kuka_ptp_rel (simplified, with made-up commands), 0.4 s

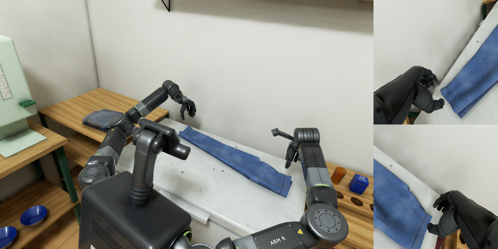R joints 124 42 -90 69 -94 73 -159, 688 -279 978, 0 0 -100, 99 14 0, 44, tips 15 18 124, 21 76 125, 4 76 125, -13 77 122, -27 79 110. L joints 108 38 -61 59 75 -78 1, 717 292 972, 5 -1 -100, -95 30 -5, 44, tips 15 -17 125, 21 -76 125, 4 -76 125, -12 -77 122, -28 -79 110. Torso joints 133. Base. Camera -181 -325 1577, 70 49 -52, 60 -80 7

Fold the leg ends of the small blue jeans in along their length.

R: PTP_REL {A1 7.72, A2 0.10, A3 2.35, A4 0.19, A5 0.88, A6 5.51, A7 -0.11}
R: GRIP(43.7)
L: PTP_REL {A1 7.72, A2 0.14, A3 2.05, A4 1.13, A5 -0.04, A6 -5.52, A7 1.06}
L: GRIP(44.0)
SET_torso({t1 -34.8})
